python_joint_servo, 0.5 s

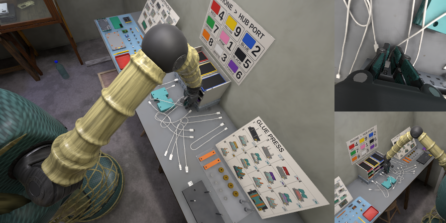R joints 132 11 -4 99 -11 -29 26, 772 -353 34, 6 -3 -100, 45 89 0, 15. Torso joints 653. Base. Camera 191 -501 943, 44 21 -87, 59 -80 10
arm.servo_j([2.298, 0.188, -0.068, 1.731, -0.199, -0.498, 0.454])
arm.gripper.move(0.015)
torso.move(0.653)
base.move(0.000, 0.000, 0.000)

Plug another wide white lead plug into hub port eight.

arm.servo_j([2.295, 0.185, -0.071, 1.727, -0.201, -0.486, 0.456])
arm.gripper.move(0.000)
